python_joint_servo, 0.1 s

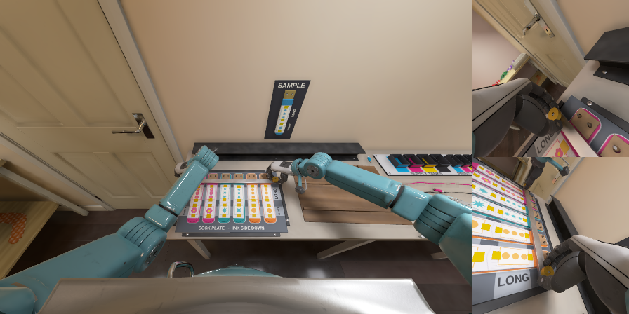R joints 46 44 -70 89 60 -36 -5, 482 -172 33, 3 3 -100, 68 73 4, 22, tips 17 27 125, 23 64 125, 7 65 126. L joints 29 0 -29 74 -28 -105 97, 484 209 34, 1 5 -100, -23 -97 -5, 22, tips 14 -26 124, 24 -64 125, 6 -63 125. Torso joints 426. Base. Head 0 50. Camera 111 0 629, 64 0 -77, 0 -100 0
right.servo_j([0.803, 0.764, -1.229, 1.553, 1.055, -0.624, -0.095])
right.gripper.move(0.022)
right.move_thumb(0.017, 0.027, 0.125)
right.move_index(0.023, 0.064, 0.125)
right.move_middle(0.007, 0.065, 0.126)
left.servo_j([0.504, -0.001, -0.500, 1.298, -0.485, -1.831, 1.685])
left.gripper.move(0.022)
left.move_thumb(0.014, -0.026, 0.124)
left.move_index(0.024, -0.064, 0.125)
left.move_middle(0.006, -0.063, 0.125)
torso.move(0.426)
base.move(0.000, 0.000, 0.000)
head.move(0.001, 0.872)

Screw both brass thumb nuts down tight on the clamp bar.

right.servo_j([0.794, 0.766, -1.221, 1.569, 0.984, -0.624, 0.011])
right.gripper.move(0.007)
right.move_thumb(0.015, 0.036, 0.123)
right.move_index(0.023, 0.063, 0.125)
right.move_middle(0.007, 0.061, 0.124)
left.servo_j([0.487, 0.025, -0.523, 1.340, -0.468, -1.815, 1.649])
left.gripper.move(0.006)
left.move_thumb(0.016, -0.036, 0.122)
left.move_index(0.023, -0.062, 0.124)
left.move_middle(0.006, -0.062, 0.124)
head.move(0.000, 0.871)
